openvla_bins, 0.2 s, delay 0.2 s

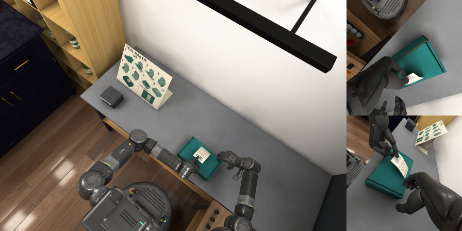R 312 297 1243, -6 49 87, -70 -64 31, 57, tips 15 11 125, 21 83 125, 4 83 125, -12 84 122, -27 85 109. L 150 268 1256, 62 -44 66, 21 -71 -67, 0, tips 15 -43 124, 17 -53 125, 6 -45 63, -10 -43 56, -22 -42 51. Base. Camera 1374, 8 -40 -91

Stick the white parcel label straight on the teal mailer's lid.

128 128 128 128 128 128 153 128 128 128 128 128 128 128 128 128 128 128 128 128 128 128 128 128 128 128 128 128 1 128 128 128 128 128 128 128 128 128 128 128 128 128 128 128 128 128 128
